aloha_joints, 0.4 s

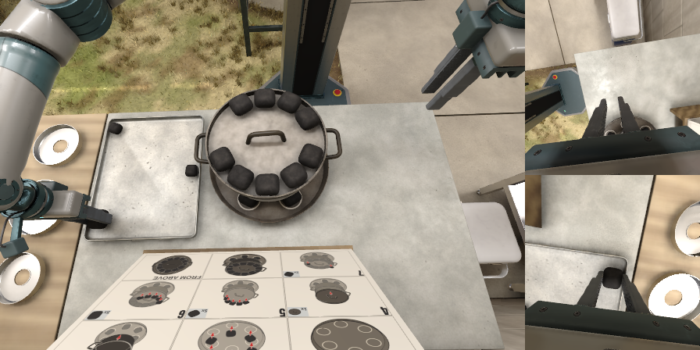R joints 86 48 -98 37 97 -80 -11, 705 -634 828, 0 0 -100, 0 -100 0, 43. L joints 98 32 -81 113 -79 100 -8, 527 115 1025, 0 0 -100, 100 -1 0, 27. Torso joints 653. Camera 824 -205 1426, -34 -2 -94, 2 100 -3
[1.702, 0.561, -1.407, 1.975, -1.382, 1.738, -0.140, 0.21, 1.493, 0.838, -1.710, 0.653, 1.691, -1.403, -0.188, 0.34, 0.653]

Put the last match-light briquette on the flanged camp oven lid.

[1.702, 0.562, -1.407, 1.978, -1.381, 1.737, -0.138, 0.21, 1.605, 0.933, -1.701, 0.904, 1.647, -1.499, -0.012, 0.32, 0.653]
